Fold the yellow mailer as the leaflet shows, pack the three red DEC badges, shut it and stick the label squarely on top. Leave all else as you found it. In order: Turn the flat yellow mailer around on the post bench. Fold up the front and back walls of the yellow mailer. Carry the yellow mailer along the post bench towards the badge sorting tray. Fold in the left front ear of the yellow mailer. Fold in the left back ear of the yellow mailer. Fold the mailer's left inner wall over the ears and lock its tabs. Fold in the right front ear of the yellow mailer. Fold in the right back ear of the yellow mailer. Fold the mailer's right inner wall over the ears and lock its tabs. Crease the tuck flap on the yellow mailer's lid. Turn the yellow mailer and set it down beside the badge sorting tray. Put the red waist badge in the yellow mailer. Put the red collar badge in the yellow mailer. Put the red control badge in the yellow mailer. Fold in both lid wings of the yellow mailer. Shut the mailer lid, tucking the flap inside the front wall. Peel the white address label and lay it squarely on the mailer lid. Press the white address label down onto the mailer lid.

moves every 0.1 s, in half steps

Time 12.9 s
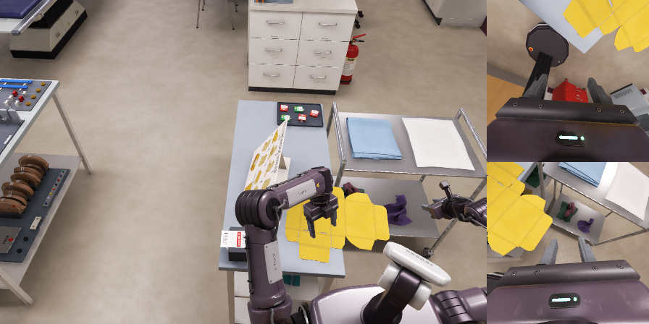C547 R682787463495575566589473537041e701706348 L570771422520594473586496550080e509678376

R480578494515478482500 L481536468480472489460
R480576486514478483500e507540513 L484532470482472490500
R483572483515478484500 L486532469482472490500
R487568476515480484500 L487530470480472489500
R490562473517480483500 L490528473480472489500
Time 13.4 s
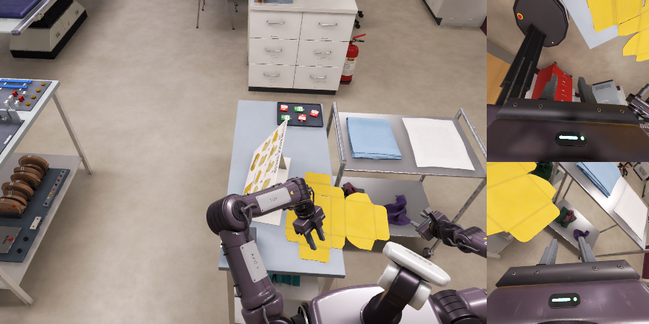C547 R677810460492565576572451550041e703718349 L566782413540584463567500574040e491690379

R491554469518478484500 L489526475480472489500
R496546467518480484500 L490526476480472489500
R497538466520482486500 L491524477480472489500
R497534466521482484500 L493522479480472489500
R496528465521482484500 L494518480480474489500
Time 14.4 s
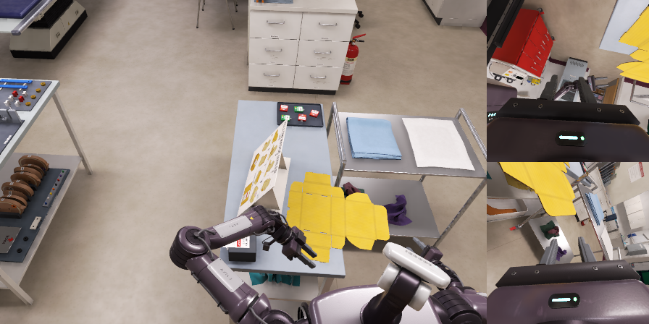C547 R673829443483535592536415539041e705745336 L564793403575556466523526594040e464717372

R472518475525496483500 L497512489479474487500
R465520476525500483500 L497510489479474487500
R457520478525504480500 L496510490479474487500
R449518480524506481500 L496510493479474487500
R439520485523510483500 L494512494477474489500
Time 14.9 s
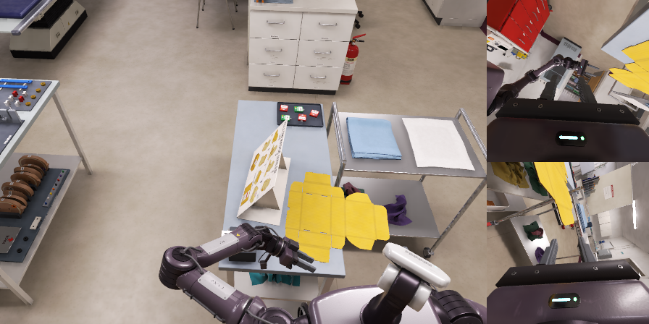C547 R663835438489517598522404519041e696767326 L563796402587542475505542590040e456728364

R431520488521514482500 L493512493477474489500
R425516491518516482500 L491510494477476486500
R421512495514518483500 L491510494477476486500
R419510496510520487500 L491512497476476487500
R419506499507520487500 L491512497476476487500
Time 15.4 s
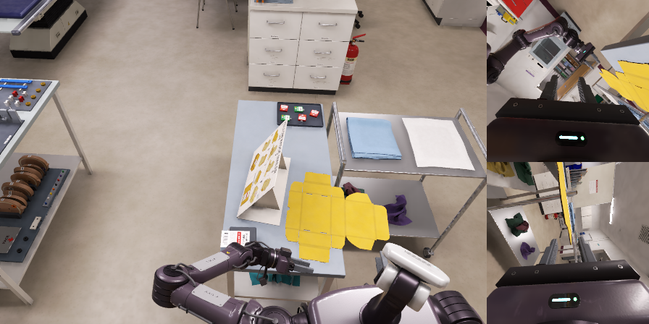C547 R640839436508502600506400501041e675790323 L561800401596526491490564576040e452737355

R418502500504518487500 L489512497479476487500
R424498500501516490500 L489512497480476489500
R455498500500510494500 L493508499487486493500
R487500499 L499502499494496497500
hold
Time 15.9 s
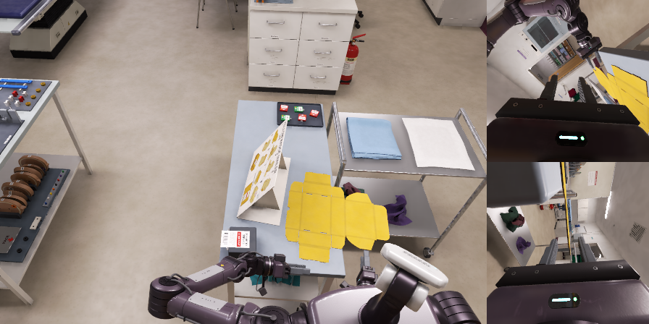C547 R627839437518500598500400500041e658799325 L558802401598518501485575565040e450741349

R504500499
L503498497
hold
R501498499 L501498496
R503500500 L501496496
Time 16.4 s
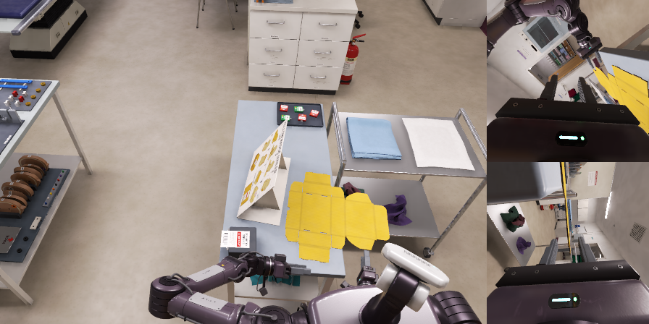C547 R627839437518500598500400500041e659799325 L559802401598519501485574565040e450741349

hold
hold
R501498499
hold
R504498510
R507498530
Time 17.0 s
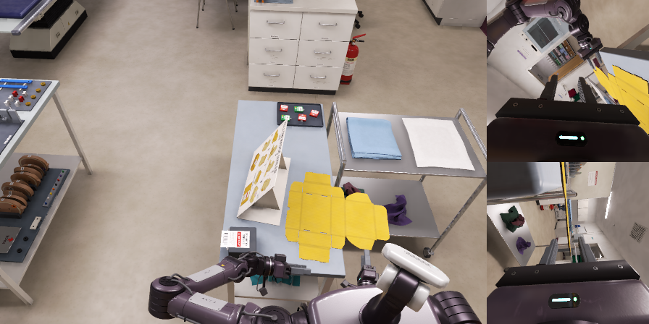C547 R628839439518500598500400500041e659799325 L559802400598519501485574565040e450741349

R510498544
R512498548 L501500499
R512498548
R510498547
R509498545
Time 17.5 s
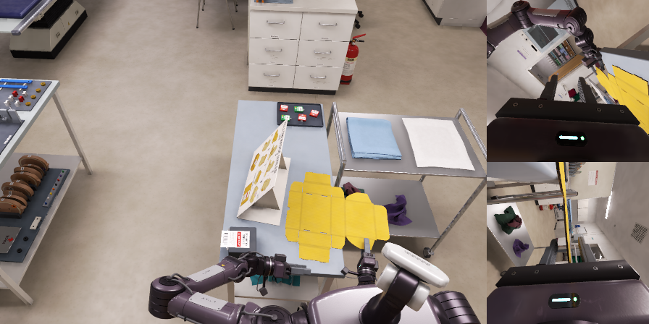C547 R631839453518500598500400500041e657800333 L559802400598519501485574565040e450741349

R510498547
R509496537
hold
R501500499
hold
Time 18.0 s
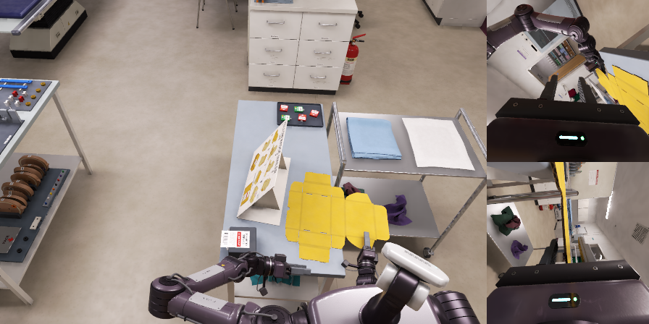C547 R632839459518500598500400500041e656801338 L559802400598519501485574565040e450741349

hold
R500498500500502500460
hold
R501498499500500500500
hold
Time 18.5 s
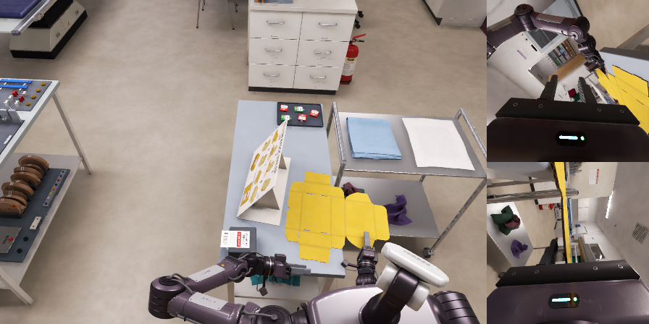C547 R632839459519500598500400500040e655801338 L559802400598519501485574565040e450741349

hold
hold
hold
hold
R500492497500500497500 L500500497499498499500
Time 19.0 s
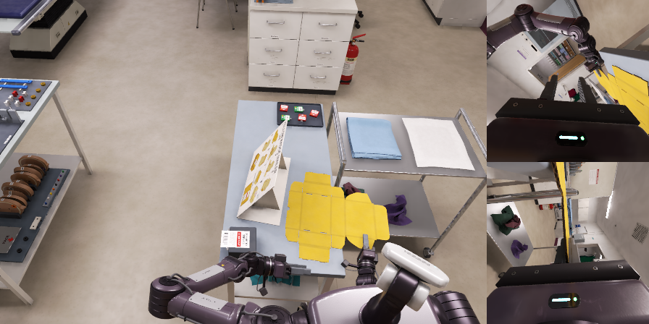C547 R632839459519500598500400500003e655801338 L559802400598518501485575565040e450741349

R501476496499498493500 L497504497494492497500
R511472483499492490500 L496508499491490494500
R525478460500484494500 L496508499490490493500
R535488447500478497500 L496508499489490494500
R539494446501474499500 L494508500489490494500
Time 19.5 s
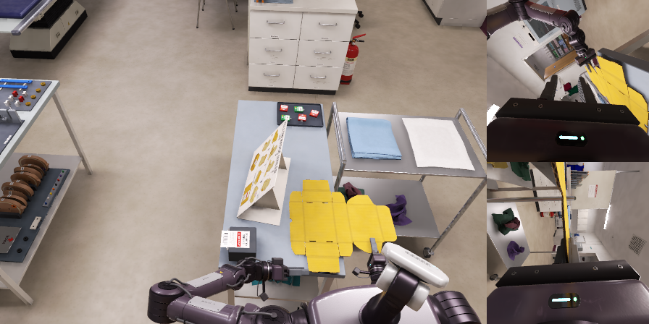C547 R637834450505501600494400501003e670794332 L557804400599514509484581556040e449743346

R541498450501472501500 L494508500489490494500
R542498457500470500500 L492510500489488494500
R541498467500470500500 L492510500490488493500
R538498476500470500500 L490512499490490493500
R534498483500470500500 L491512497489490494500
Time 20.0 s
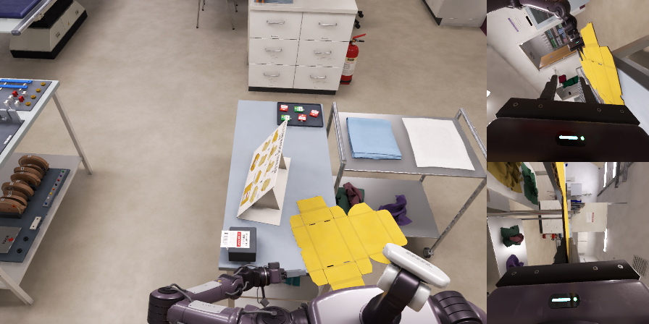C547 R648834441476501597494400499003e688779328 L555808401598509517484588545040e449746344

R525500491500470500500 L491512497489490494500
R516498499501470499500 L491514497490490493500
R509498503501472499500 L490514499490490493500
R499500507500472500500 L490516499489490494500
R490498510500470500500 L490516496489490494500
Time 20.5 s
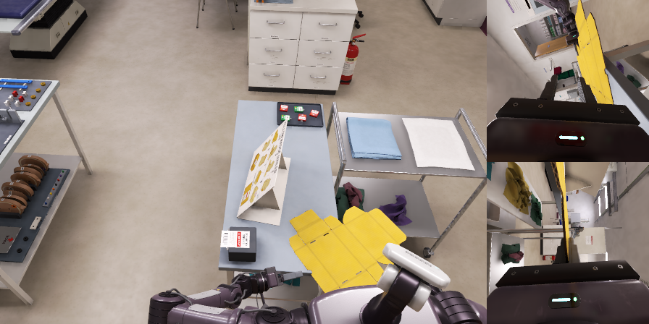C547 R651834441451500587495400497003e693772333 L553812401597507525485592535040e449749342

R482498513500470500500 L490518496490492493500
R473498516500470500500 L490520496490492493500
R463498520500470500500 L491520497489490494500e506512506
R455498526500470500500 L491522497487490493500
R449498531500472500500 L491524497489490492500
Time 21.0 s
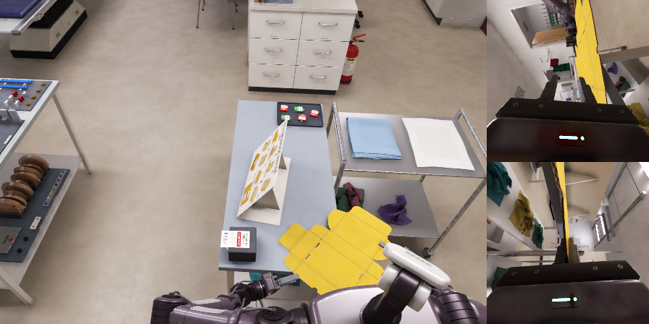C547 R641834448426500567496400495003e691774344 L550818400594503534489597522040e450753342

R448496536500474500500 L490528496490490493500
R449498537500476500500 L491530494490490493500
R454500536500480500500 L491532494490492493500
R459500530499486499500 L493534496490492493500
R465500527497488500500 L493536496489490492500
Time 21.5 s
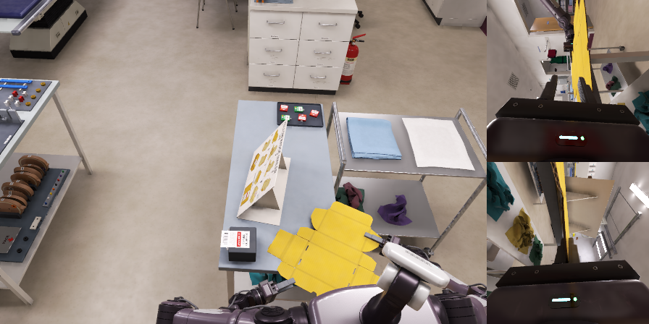C547 R629834457415500552497400495003e684776359 L548826400591501541493599512040e453760341

R472504523499490501500 L493538493489490492500
R477508517499492501500 L490538493490490493500
R486514511494496503500 L489540492491488494500
R494520506492500503500 L487538490491488494500
R499518499494500503500 L489530492493490496500
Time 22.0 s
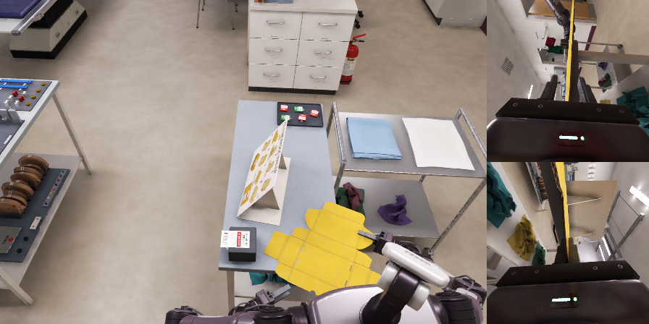C547 R624839462411500546500400500003e677779367 L545838398586499551500600501040e457769338

hold
hold
hold
L500500497
hold
hold
L499500499
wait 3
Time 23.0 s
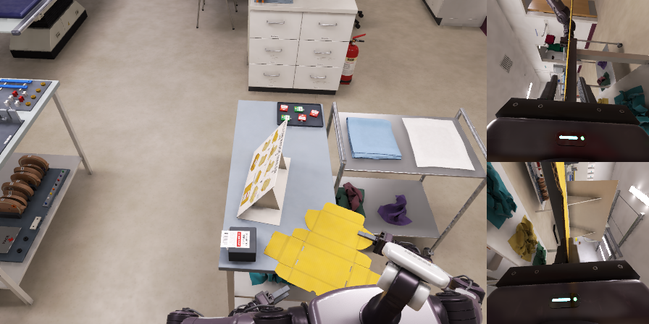C547 R624839462411500546500400500003e675780368 L544839398585500552500600501040e458770338

L520498511
L540498522
L545498528
L545500528
L545498528
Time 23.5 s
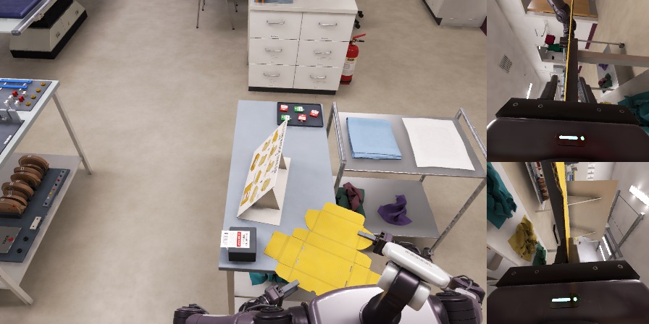C547 R624839462411500546500400500003e675780368 L554839404585499552500600501040e461774342

L541498524e520514528
L524498513
hold
L500500497
hold
R499498499500500500540 L500498497500500500460
R499498499500500500540 L499498499
